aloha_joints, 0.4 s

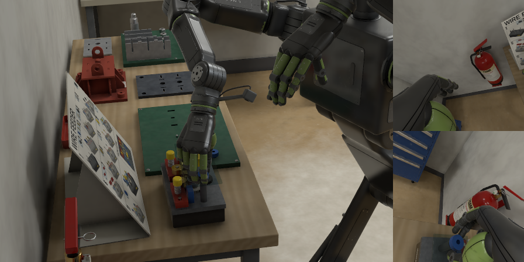R joints 110 31 -117 112 -112 42 -126, 471 -26 993, 1 0 -100, 76 65 0, 29, tips 15 25 124, 24 69 125, 6 68 126, -10 40 66, -22 39 59. L joints 128 54 -80 113 95 -100 60, 403 211 1278, 0 0 -100, -100 0 0, 96, tips 15 12 123, 21 -106 124, 4 -106 125, -13 -107 122, -28 -104 102. Torso joints 447. Base. Camera 1109 1028 1766, -45 -76 -47, -85 53 -4
[2.236, 0.939, -1.388, 1.968, 1.659, -1.750, 1.040, 1.00, 0.015, 0.012, 0.123, 0.021, -0.106, 0.124, 0.004, -0.106, 0.125, -0.013, -0.107, 0.122, -0.028, -0.104, 0.102, 1.914, 0.534, -2.041, 1.951, -1.947, 0.728, -2.202, 0.30, 0.015, 0.025, 0.124, 0.024, 0.069, 0.125, 0.006, 0.068, 0.126, -0.010, 0.040, 0.066, -0.022, 0.039, 0.059, 0.447, 0.000, 0.000, 0.000]

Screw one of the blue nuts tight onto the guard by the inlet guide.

[2.236, 0.939, -1.388, 1.969, 1.660, -1.750, 1.041, 1.00, 0.015, 0.012, 0.123, 0.021, -0.106, 0.124, 0.004, -0.106, 0.125, -0.013, -0.107, 0.122, -0.028, -0.104, 0.102, 1.899, 0.485, -2.007, 1.989, -2.083, 0.934, -1.823, 0.20, 0.016, 0.031, 0.124, 0.023, 0.065, 0.125, 0.007, 0.063, 0.125, -0.010, 0.040, 0.066, -0.022, 0.040, 0.059, 0.447, 0.000, 0.000, 0.000]
